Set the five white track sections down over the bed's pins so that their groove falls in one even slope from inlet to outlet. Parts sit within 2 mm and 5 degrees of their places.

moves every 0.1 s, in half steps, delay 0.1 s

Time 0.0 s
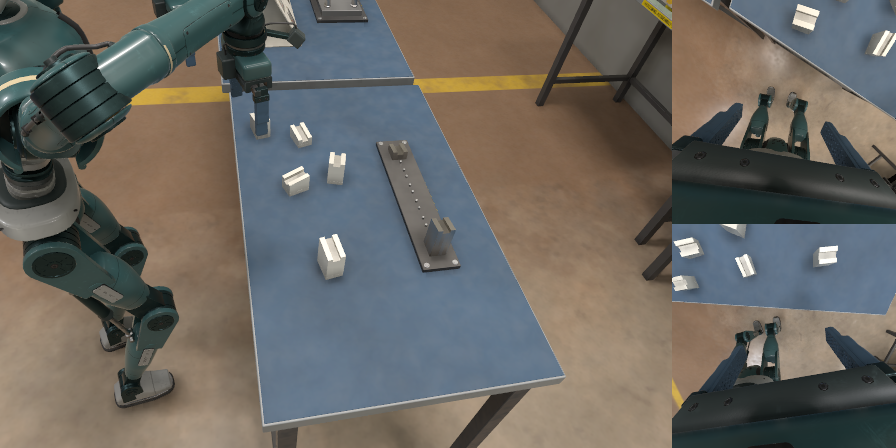C549 R472645436500600500546500411110e434595372 L426662511500600500547500412110e387625572

hold
B501499497
B504495489
B508490477
B512484465
B516479455
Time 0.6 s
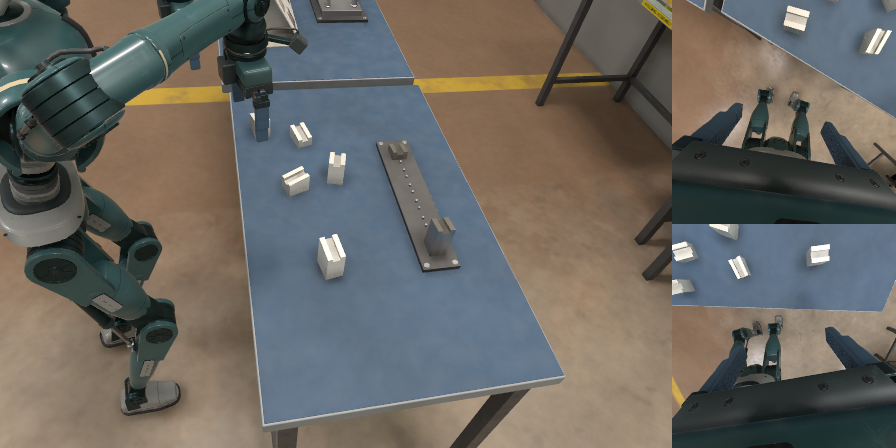C549 R474645430500600500542500409110e433595369 L431662507500600500543500410110e393625570

B519474445
B522471437
B524468429
B525465424
B526463421
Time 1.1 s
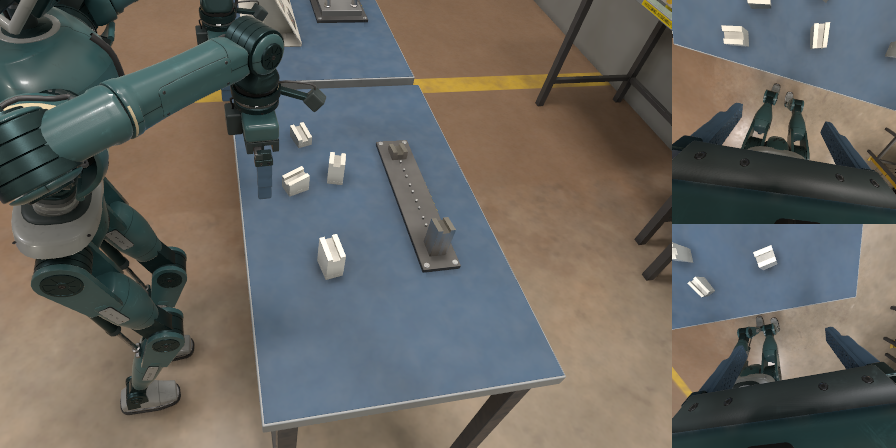C549 R481645395500600500521500402110e428595346 L456662480500600500522500402110e430625552

B527462419
B527462419
B526463420
B525465424
B524467429
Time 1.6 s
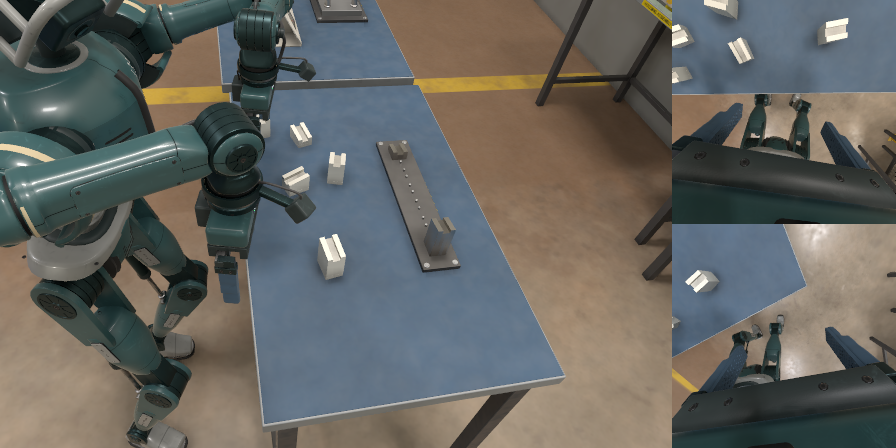C549 R479645353500600500495500400110e412595317 L477662441499600500496500400110e474625513

B522470435
B519474442
B516478451
B513483462
B510488474
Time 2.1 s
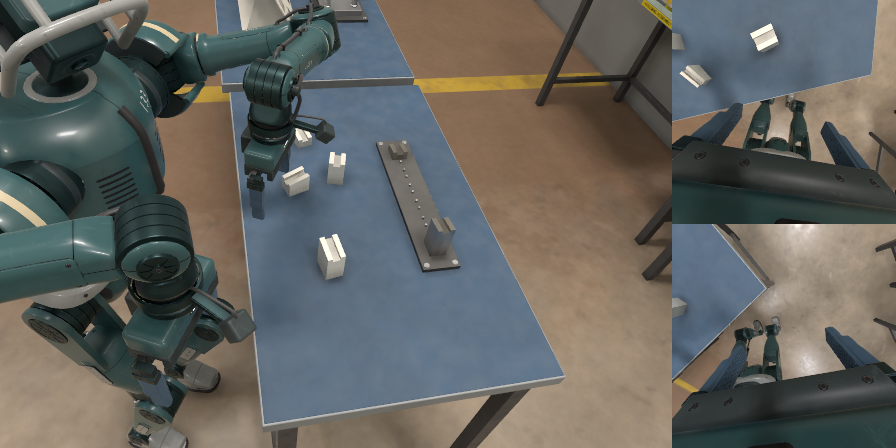C549 R466645316500600500471500404110e395595299 L486662402500600500472500404110e500625475

B506494486
hold
hold
hold
hold
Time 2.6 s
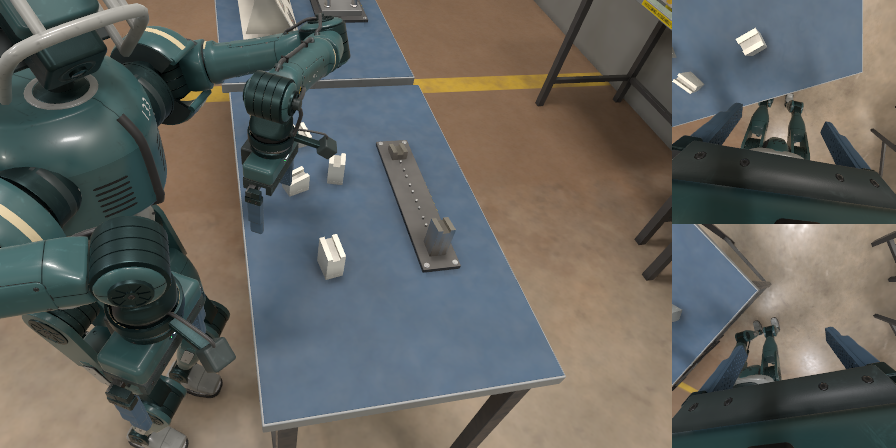C549 R464645311500600500468500405110e391595295 L487662396500600500468500405110e504625466

hold
L515516510500514500460e499500516
L531536521500528500460e499506533
L547562530500540500460e503528546
L555580533500546500500
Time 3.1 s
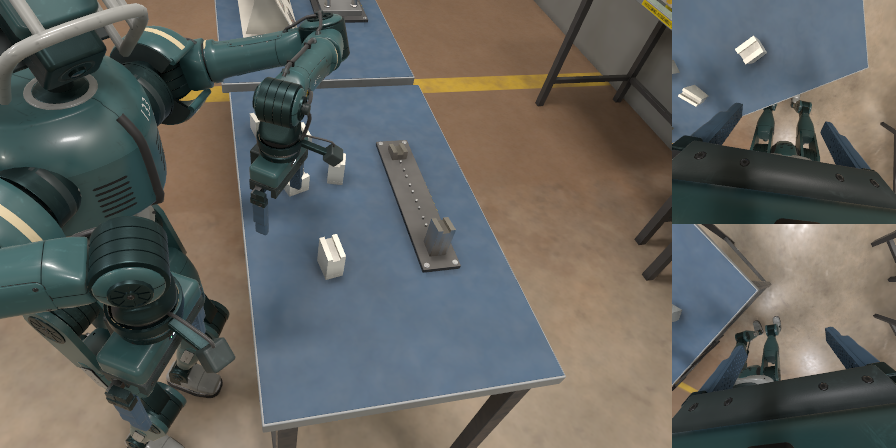C549 R464645311500600500468500405110e391595295 L491667399500600500456500410110e504626470

L559590535500550500500
L557594537500550500460
L557594537498550499466
L557592534498550499500
L552586530499546497500
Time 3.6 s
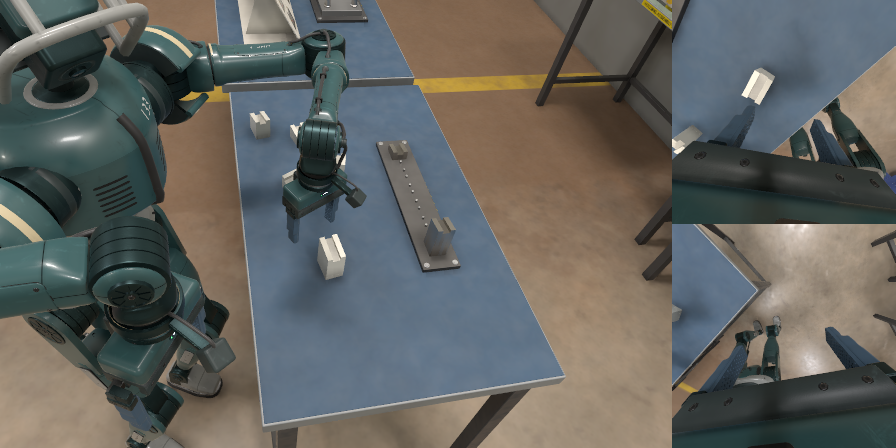C549 R464645311500600500468500405110e391595295 L505689408499600500424499435078e505641482

L547578527499540497500
L536560522500530500500
L524540514500520500500
L513520506501510498500
L503506502
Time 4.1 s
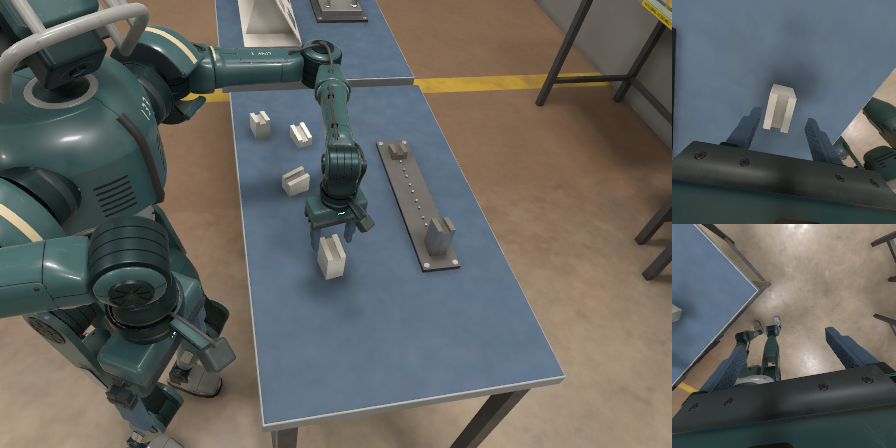C549 R464645311500600500468500405110e391595295 L516707414500600500407500463062e503650488

hold
hold
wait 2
L503518502497500501500
L507536504
L505546506
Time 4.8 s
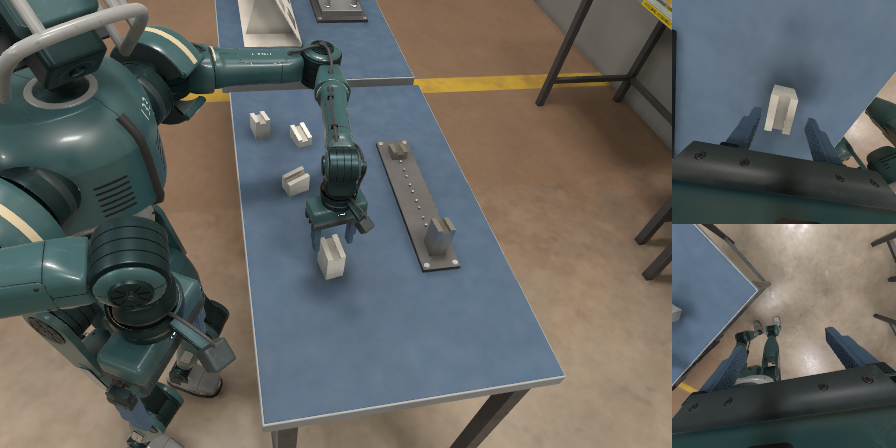C549 R464645311500600500468500405110e391595295 L516709415500600500407500463062e503651488

L503544502500500500490
L500534500
L498520499
hold
hold
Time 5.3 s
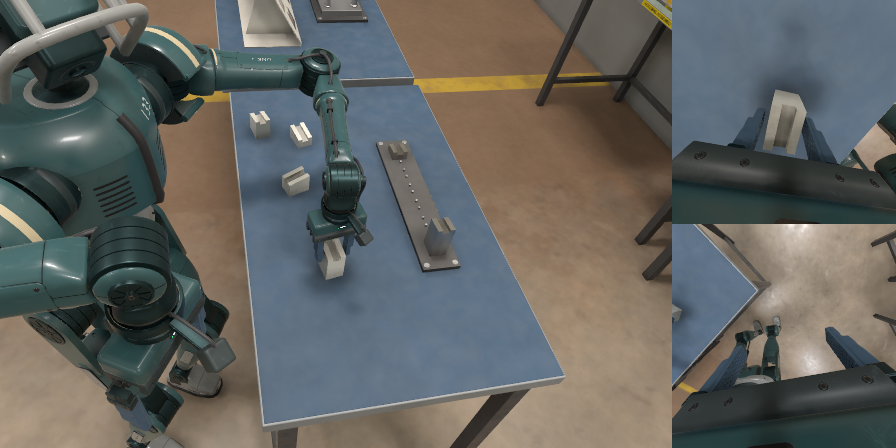C549 R464645311500600500468500405110e391595295 L517718415500600500407500463052e502655488

L500500500500500500483
hold
hold
hold
hold
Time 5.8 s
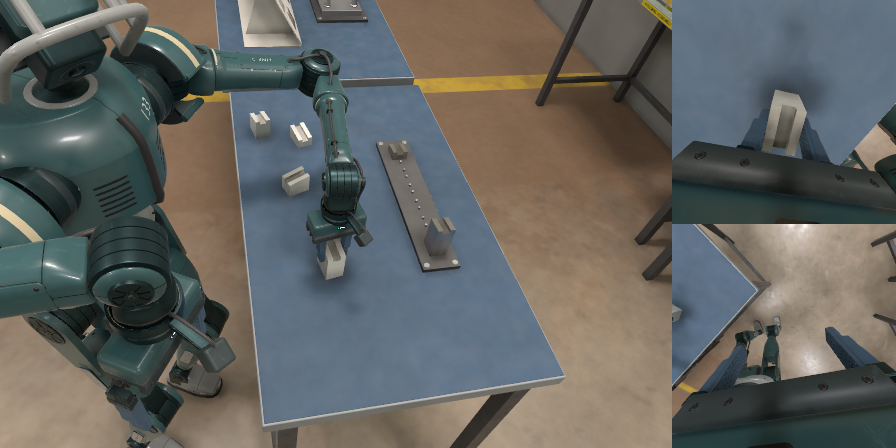C549 R464645311500600500468500405110e391595295 L517719415500600500407500463040e502655488

L500500500500500500495
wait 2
L513484506500482500500
L527466514500460500500
L543452522497438501500
L551450528499422502500
L558450532500414500500
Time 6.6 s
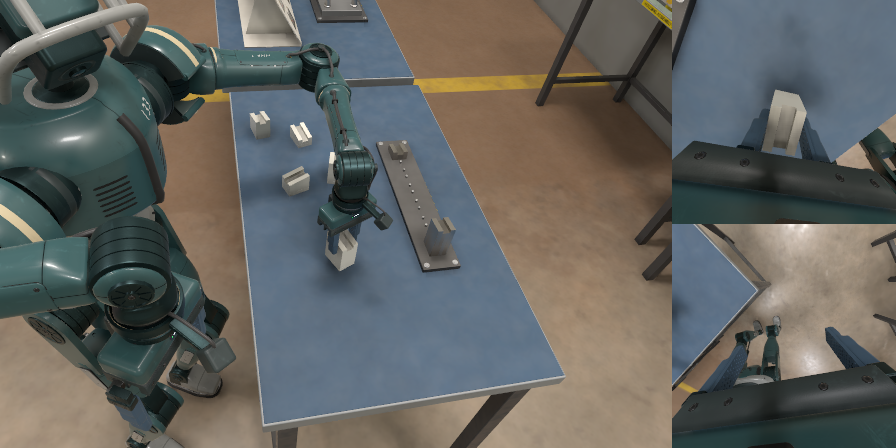C549 R464645311500600500468500405110e391595295 L523712419500600499424499435040e502653490

L559454530500414500500e499476509
L559456530500414500500e499478504
L558458532502414501500e499478504
L558462532500414500500
L558464532500414500500
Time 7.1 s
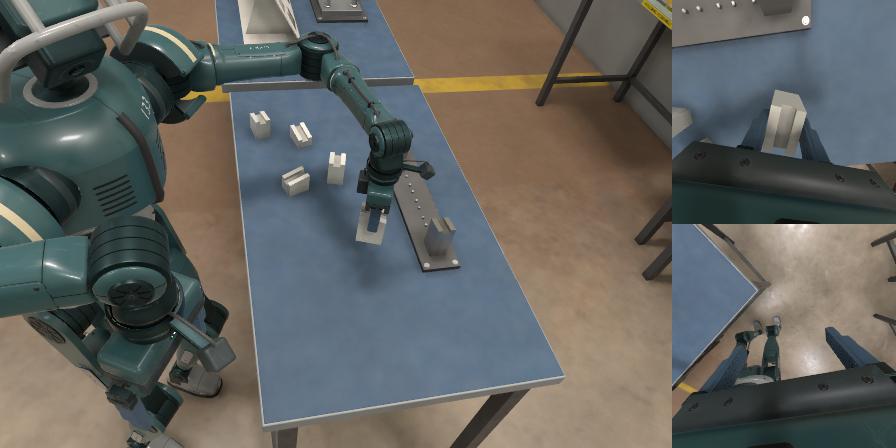C549 R464645311500600500468500405110e391595295 L538701427500600499493499400040e501648492

L559462530500412500500
L559466530500412500500
L559470530500414500500
L557472529500414500500e507484483
L556476531500414500500e505482482
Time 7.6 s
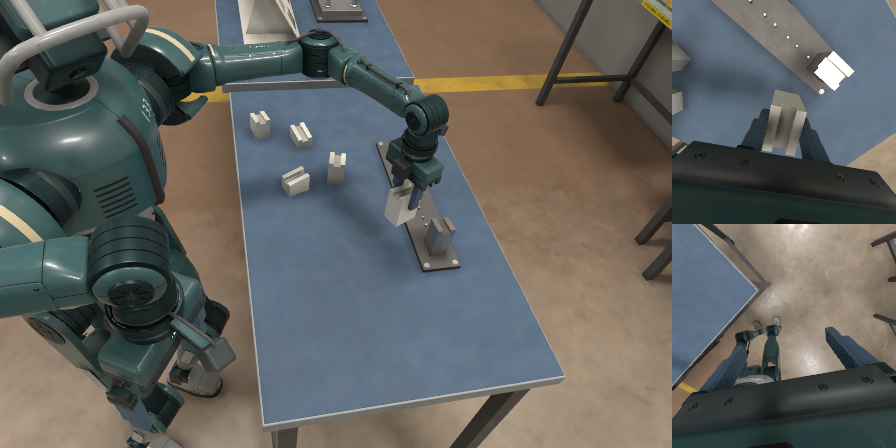C549 R464645311500600500468500405110e391596295 L554692436500600499566500425040e502645490

L558480532500414500500e505484479
L558488532500414500500
L557494529500414500500
L553524529500420500500
L545554523501432498500
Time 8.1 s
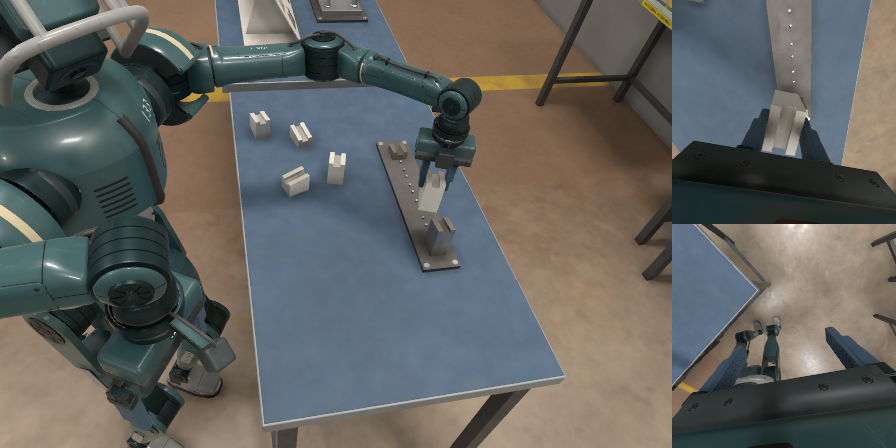C549 R464645311500600500468500405110e391596295 L568689444500600499600500494040e504642483

L527580514501460498500
L511590502
L500576500
L498550499e501518498
L500524500e501502498
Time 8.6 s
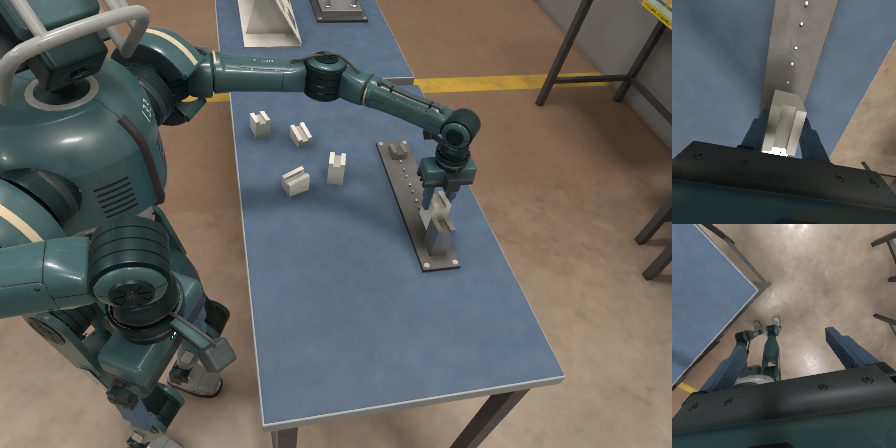C549 R464645311500600500468500405110e391596295 L573708447500600500598500519040e505651478

hold
hold
L498498499
hold
hold
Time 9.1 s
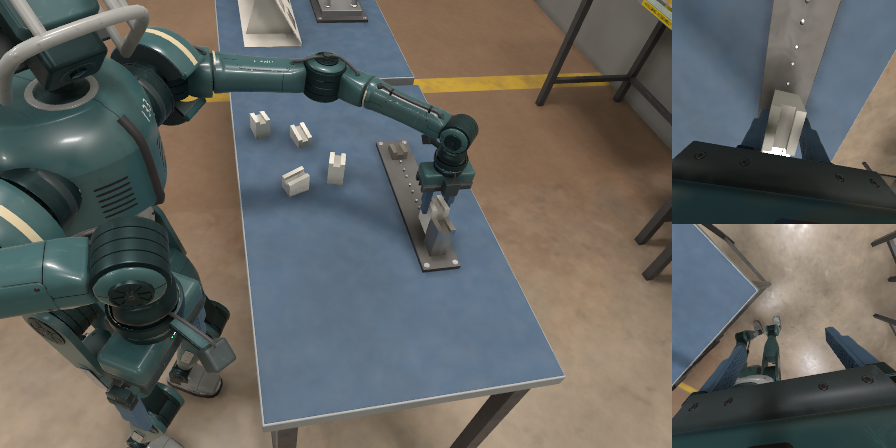C549 R464645311500600500468500405110e391596295 L573710447501600500598499518040e505651478

hold
hold
hold
L499500502
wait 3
L501504498502498501500
L502508497503496502500
L501512496
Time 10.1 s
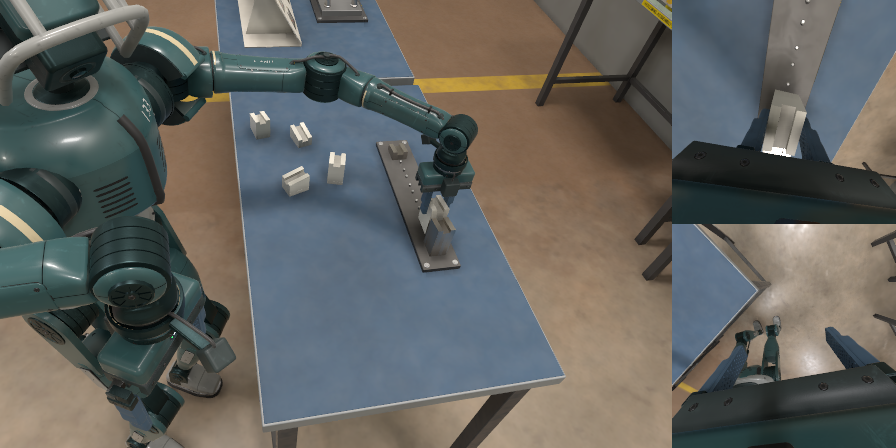C549 R464645311500600500468500405110e391596295 L573711447500600501598500519040e505651478

L501510496
L500510500
L500510500
L500512500
L500510500
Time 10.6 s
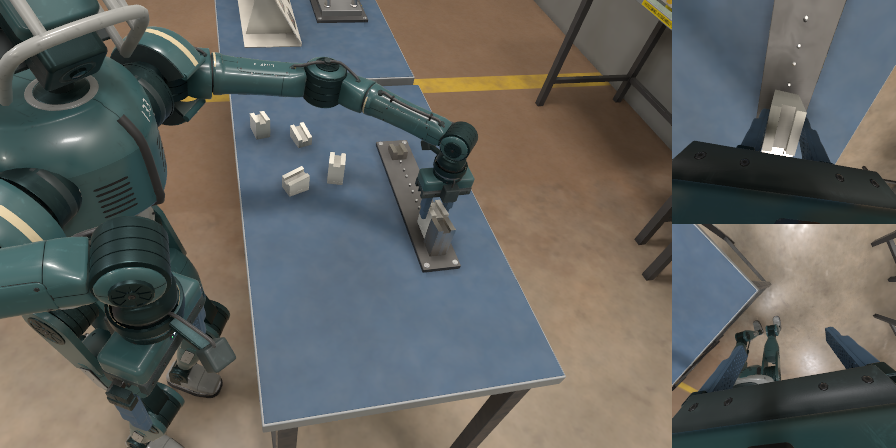C549 R464645311500600500468500405110e391596295 L573714446499600502598500520040e506653476

L500506500
hold
hold
L500500500500500500522
hold
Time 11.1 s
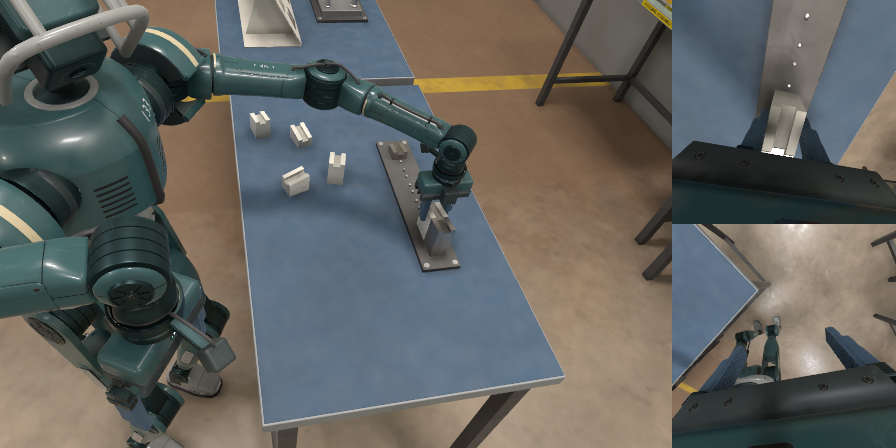C549 R464645311500600500468500405110e391596295 L573716446500600502598500520040e506653476

hold
hold
hold
hold
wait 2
L498474499
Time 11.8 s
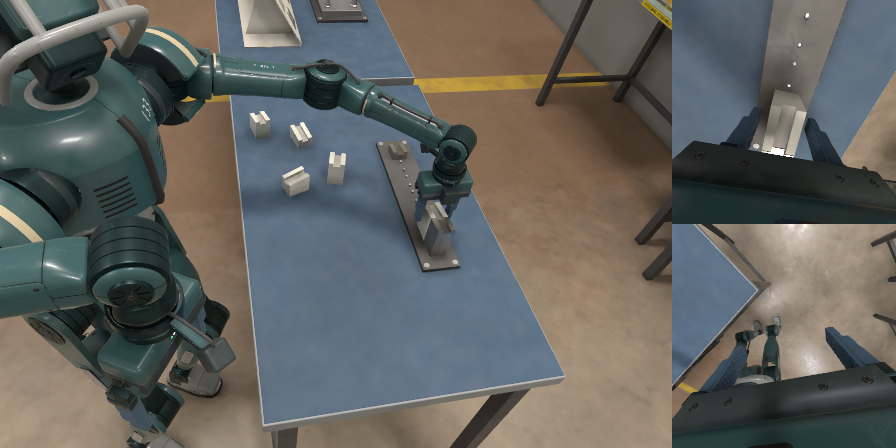C549 R464645311500600500468500405110e391596295 L573716446500600502598500520062e506653476

L495446504
L475424519500504500500
L449424540500508500500
L426442559500510500500
L412466569499512502500
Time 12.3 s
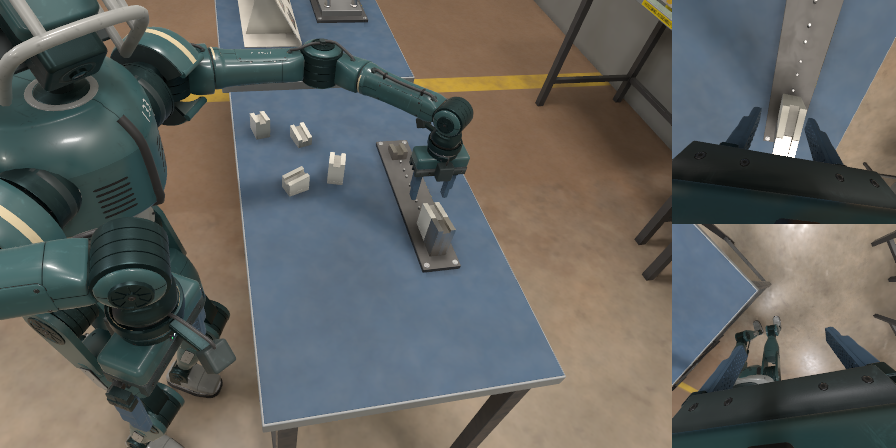C549 R464645311500600500468500405110e391596295 L566701451500600502599500517062e503648486

L407486572499514502500e440492614
L405498573499514502500e430494607
L403508572499514502500e424498598
L405516573499514502500
L405524573499514502500
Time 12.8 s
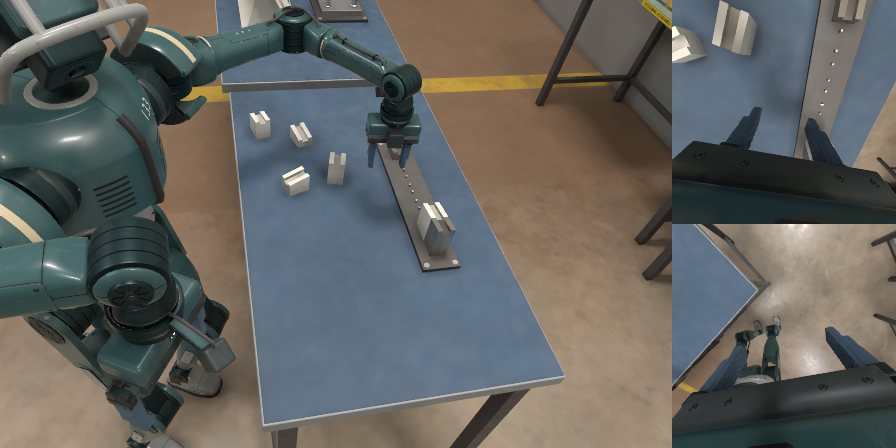C549 R464645311500600500468500405110e391595295 L542698470501600501600499504062e487646515

L408530571499512502500
L416536564499512502500
L430540554499510502500
L452538535499508502500
L472532520
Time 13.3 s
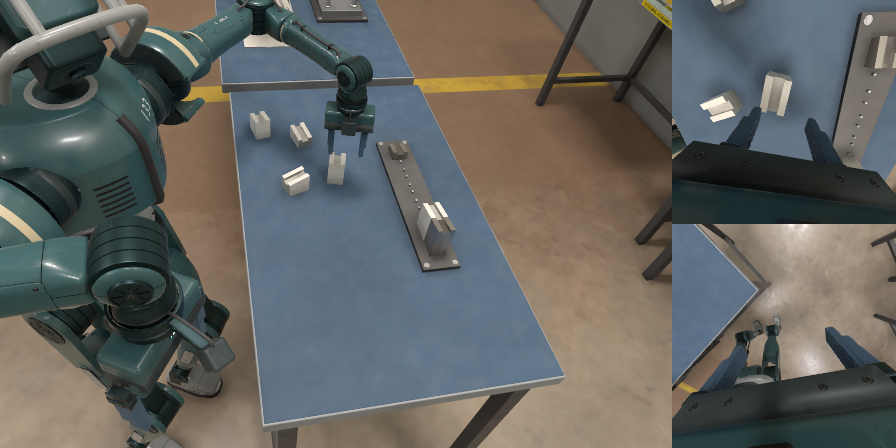C549 R464645311500600500468500405110e391595295 L521707486501600500600499494062e465646533

L487520508
hold
hold
hold
L502518508502500501500
L499538516503500502500
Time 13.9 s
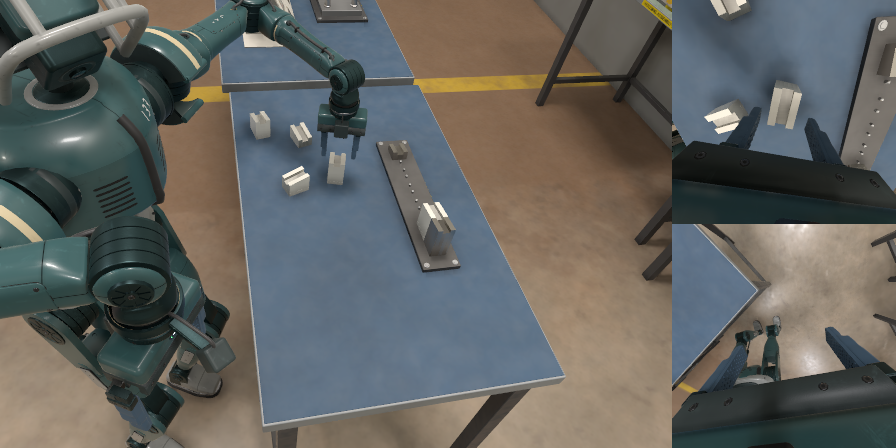C549 R464645311500600500468500405110e391595295 L519710488501600500600499493062e461646534

L498548513
L499542504502500501490
L500530500
L500518500
L500508500
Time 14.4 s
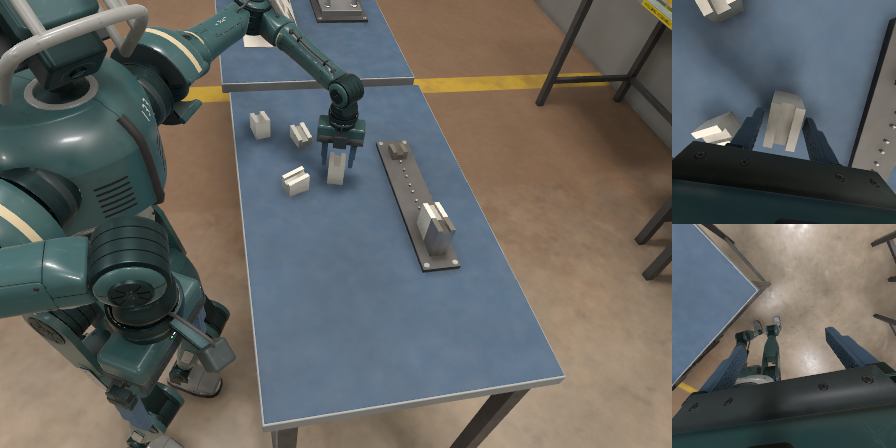C549 R464645311500600500468500405110e391595295 L518720490499600502600501493052e462647534

hold
hold
L500500500500500500483
hold
hold
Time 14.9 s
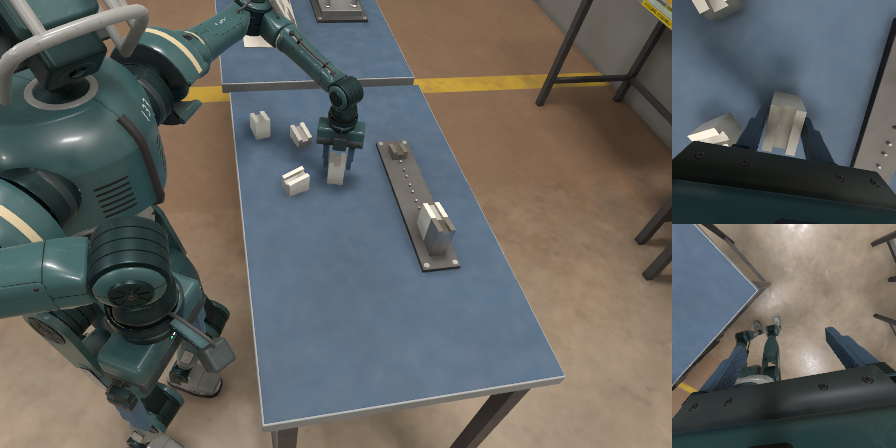C549 R464645311500600500468500405110e391595295 L518721490499600502600501493042e462648534

hold
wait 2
L518482491500498500500
L541464479500494500500
L572458462500490500500
L592464449500486500500e584506448
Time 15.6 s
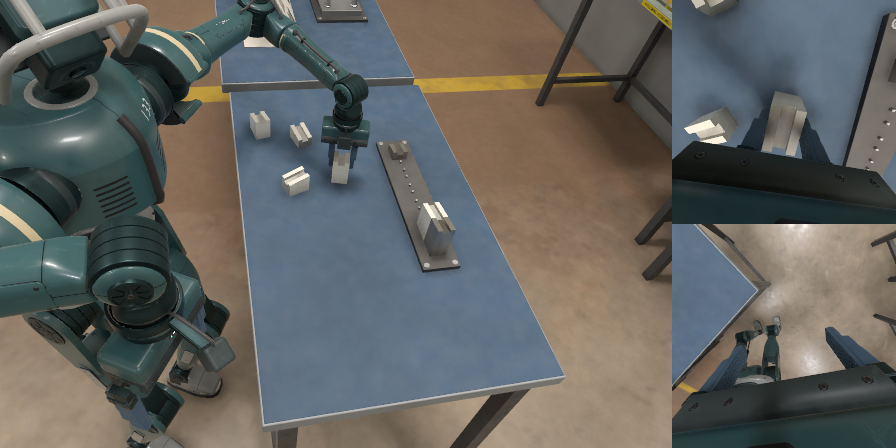C549 R464645311500600500468500405110e391595295 L522718488499600502600501495040e465648532

L607474442500484500500e595504431
L611482440500484500500e593504420
L609488439501484498500
L611492440501484498500
L602498446501486498500
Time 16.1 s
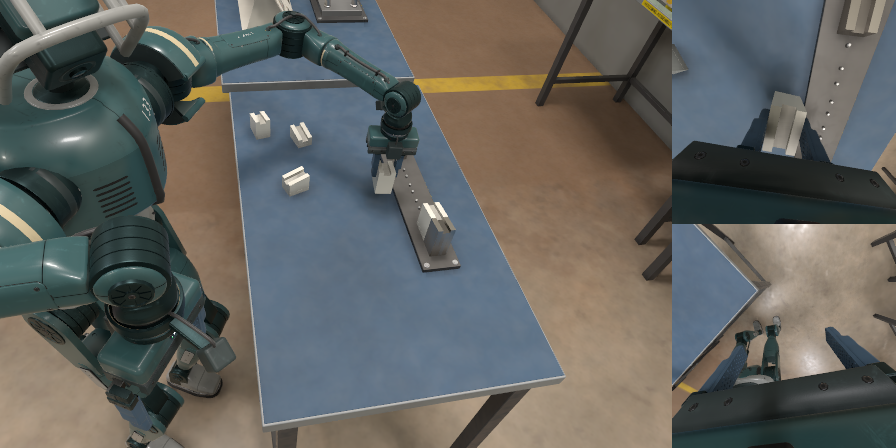C549 R464645311500600500468500405110e391595295 L549712474498600502600502509040e488650514

L591504451499488497500
L567510466499490497500
L542514478501492498500
L521510490
hold
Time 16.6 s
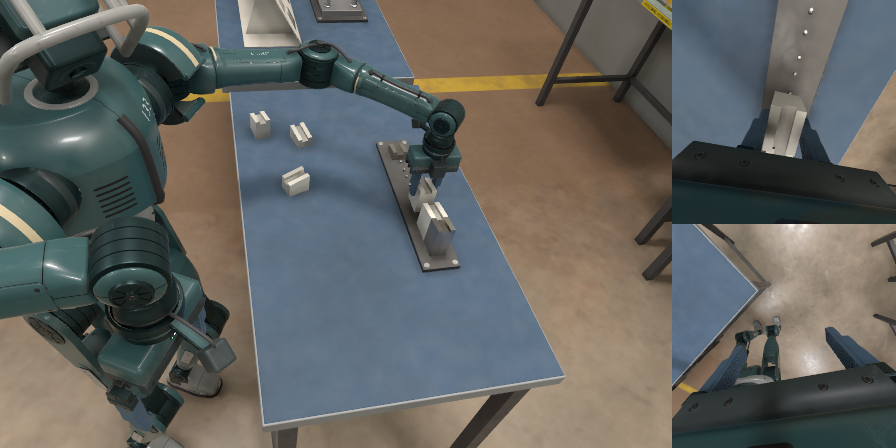C549 R464645311500600500468500405110e391595295 L568713463498600501598502519040e502652491

hold
L499500502
hold
hold
L501502491498500499500
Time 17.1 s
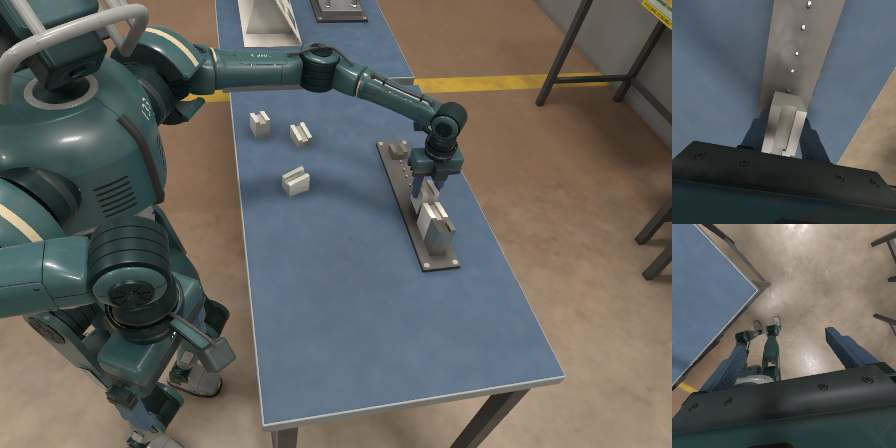C549 R464645311500600500468500405110e391595295 L570714462498600502598502520040e502653489

L503506485
L500508486
L501508491
L499508497
L500510500
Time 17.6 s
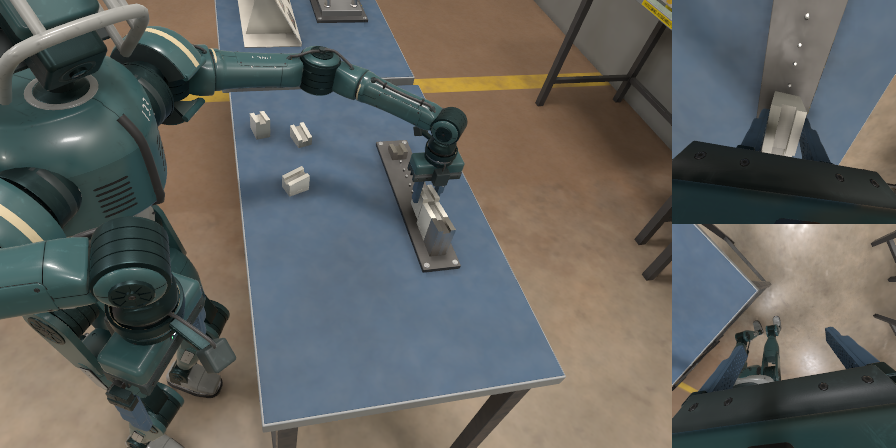C549 R464645311500600500468500405110e391595295 L570716460499600501598501519040e502654488

L500512500
L500512500
hold
hold
L500502500498500499522
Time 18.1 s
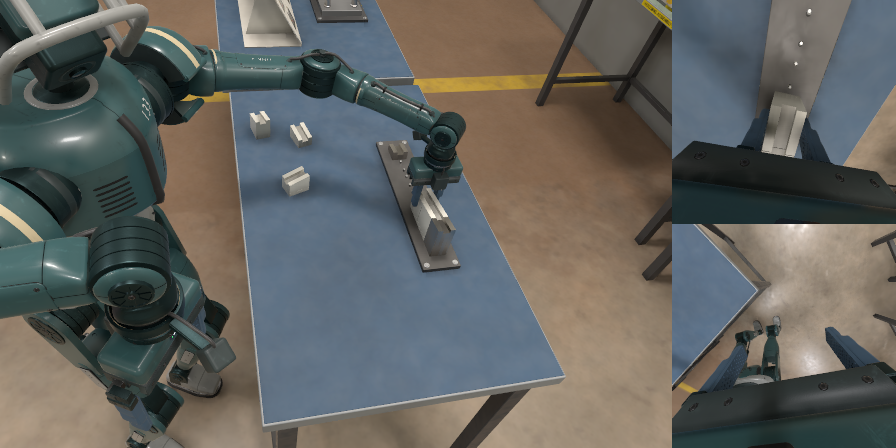C549 R464645311500600500468500405110e391595295 L570718460499600501598501520040e502655487

hold
L500500500500500500500
hold
hold
hold
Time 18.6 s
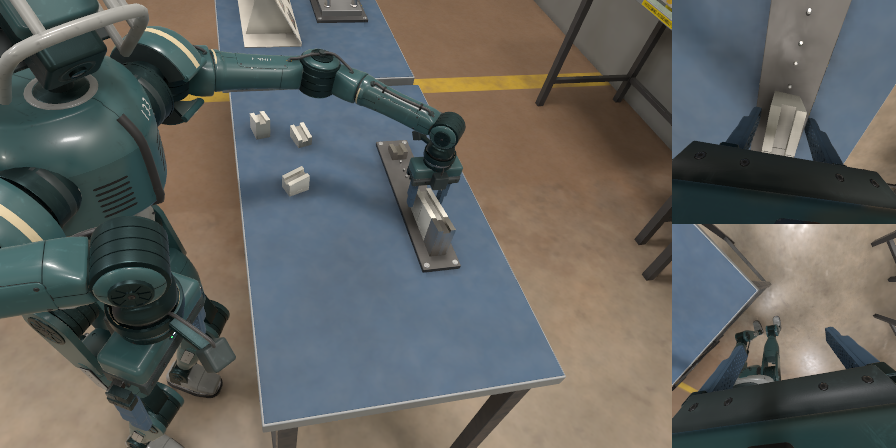C549 R464645311500600500468500405110e391595295 L570719460499600501598501519062e502655488

L500472500e498480506
L496442502
L480418515
L455416530500498500500
L429434548500496500500
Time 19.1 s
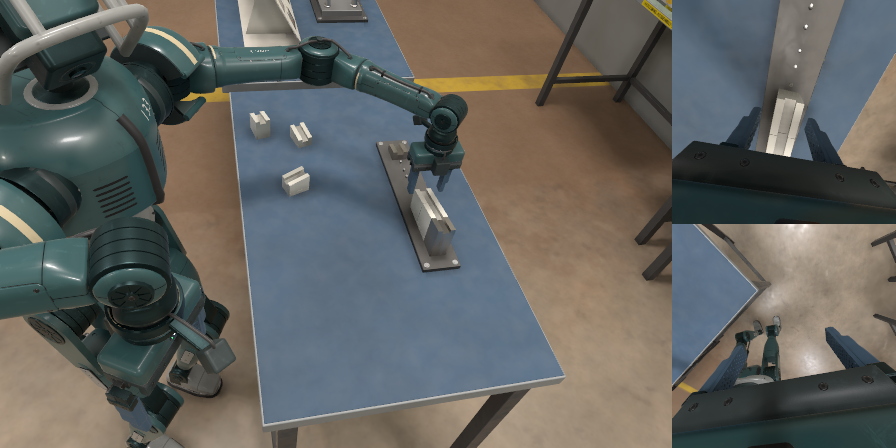C549 R464645311500600500468500405110e391595295 L568706462499600501598500520062e502650491

L408462561500494500500
L397482570499494502500e424490608
L394492571499494502500
L392500570501494503500
L392506570501494503500
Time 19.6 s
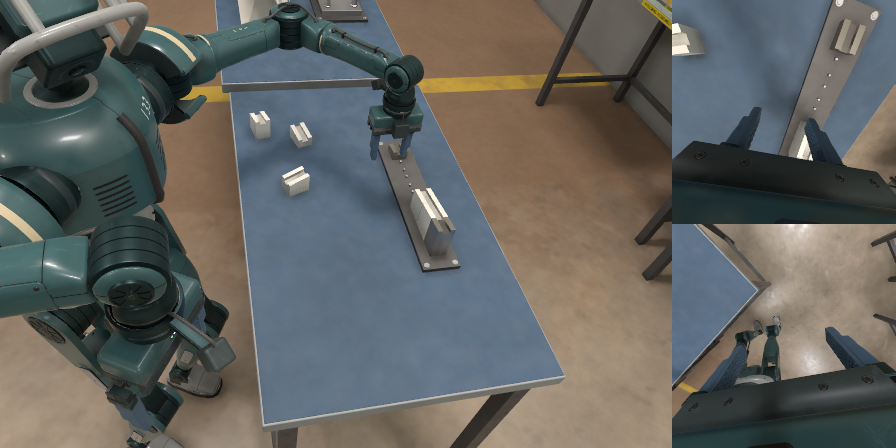C549 R464645311500600500468500405110e391595295 L546698476501600501597499524062e485646518

L394510571499492502500
L395512569499492502500
L394514568499494502500
L395516569499494502500e382492546
L395518569499494502500e374496536
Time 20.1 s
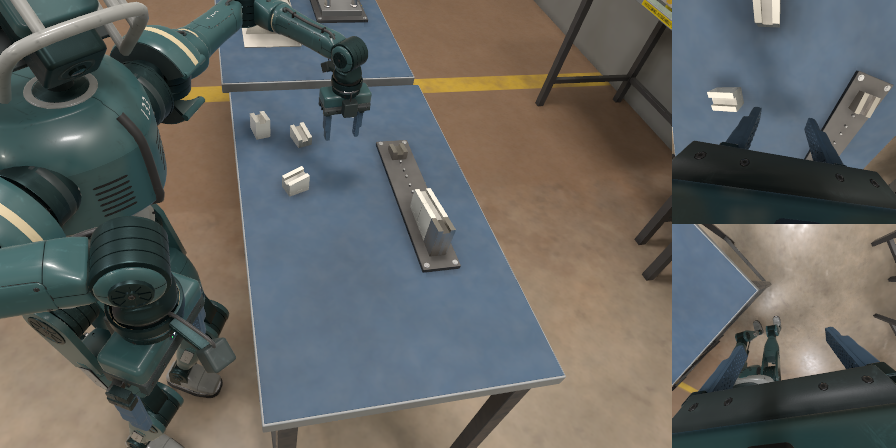C549 R464645311500600500468500405110e391595295 L516700495501600501595499530062e457644536

L396518567499494502500e371496523
L396520567499494502500e370490511
L398522569500494500500e371490497
L399524567500494500500e369486486
L402524566500494500500e379488476
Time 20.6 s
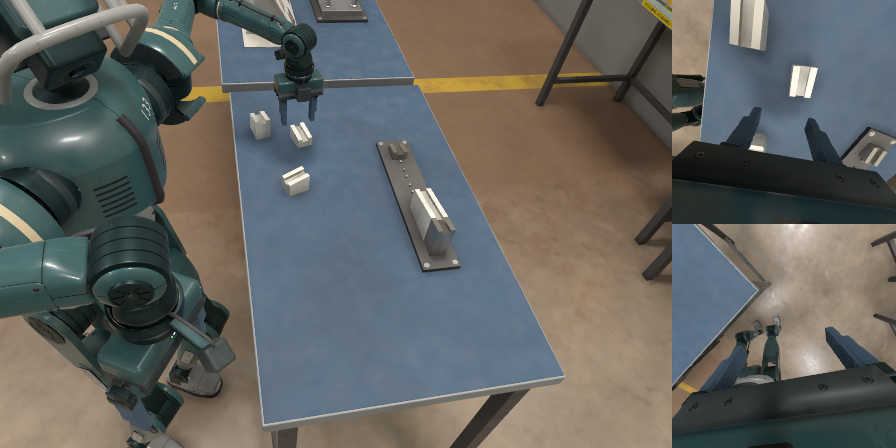C549 R464645311500600500468500405110e391595295 L489706513501600500594499535062e423642541

L410526562501494503500e394490471
L421526553500494500500e409490467
L440526539e439494473
L462518525500498500500e459498482
L481512514
